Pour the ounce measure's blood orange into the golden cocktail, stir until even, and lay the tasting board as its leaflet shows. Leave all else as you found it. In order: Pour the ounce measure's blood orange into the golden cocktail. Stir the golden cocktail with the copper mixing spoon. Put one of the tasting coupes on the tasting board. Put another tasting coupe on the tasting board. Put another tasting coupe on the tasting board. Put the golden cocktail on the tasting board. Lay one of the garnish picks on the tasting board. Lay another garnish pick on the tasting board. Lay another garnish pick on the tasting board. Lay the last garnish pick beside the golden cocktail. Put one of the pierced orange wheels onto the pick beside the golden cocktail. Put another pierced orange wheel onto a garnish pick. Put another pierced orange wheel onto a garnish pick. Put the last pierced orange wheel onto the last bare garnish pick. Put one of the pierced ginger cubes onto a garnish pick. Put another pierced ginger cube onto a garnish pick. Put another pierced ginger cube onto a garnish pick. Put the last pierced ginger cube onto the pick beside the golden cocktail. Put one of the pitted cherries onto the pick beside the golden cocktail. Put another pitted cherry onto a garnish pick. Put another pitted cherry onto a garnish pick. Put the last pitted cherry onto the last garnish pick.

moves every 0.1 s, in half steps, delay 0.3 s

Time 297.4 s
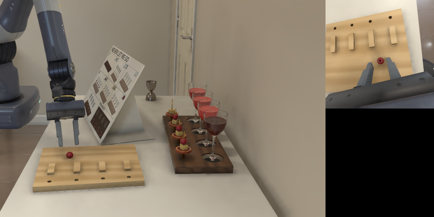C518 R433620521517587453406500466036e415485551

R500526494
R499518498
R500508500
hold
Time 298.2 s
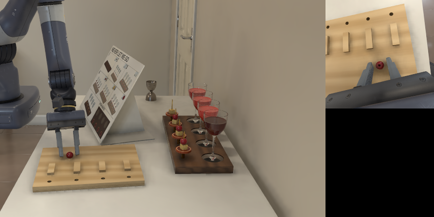C518 R434626518517587453406500466036e421491547

hold
hold
R500496500
R500484500
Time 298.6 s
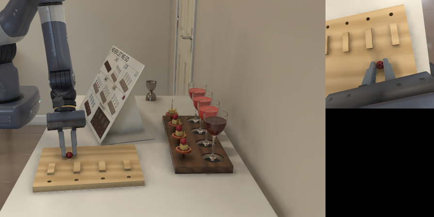C518 R434626518517586453406500466019e421491547

R501466502502500499492
R504438505
R507416508500498500500
R513404516
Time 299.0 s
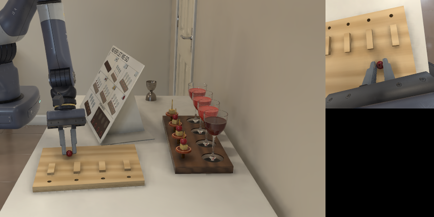C518 R434623519517587453406500466019e418488549

R520404524500498500504
R528404532500498500500
R534402542500496500500
R542402552500496500500
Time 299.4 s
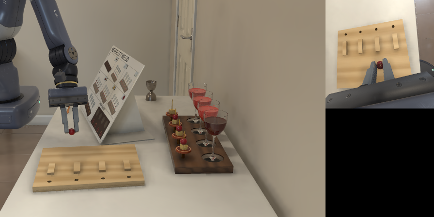C518 R437603522518586453406500465018e398474559

R547408559500496500500
R552414566501496502500
R558420570503494501500
R562430574
